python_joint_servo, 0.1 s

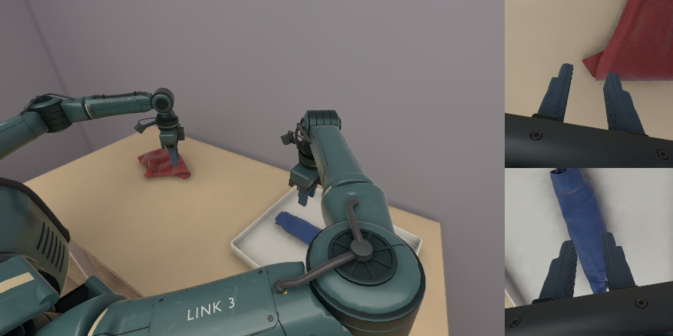R joints 113 52 -109 82 -79 82 -51, 548 -327 151, 15 3 -99, 97 -17 15, 26. L joints 93 28 -88 75 92 -93 -1, 548 149 96, -1 0 -100, 74 67 -1, 32. Torso joints 278. Base. Camera 99 -435 548, 70 42 -58, 52 -85 1
right.servo_j([1.967, 0.899, -1.903, 1.439, -1.378, 1.439, -0.895])
right.gripper.move(0.026)
left.servo_j([1.617, 0.488, -1.544, 1.315, 1.606, -1.631, -0.009])
left.gripper.move(0.032)
torso.move(0.278)
base.move(0.000, 0.000, 0.000)

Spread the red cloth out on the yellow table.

left.servo_j([1.588, 0.468, -1.555, 1.312, 1.579, -1.602, -0.020])
left.gripper.move(0.029)
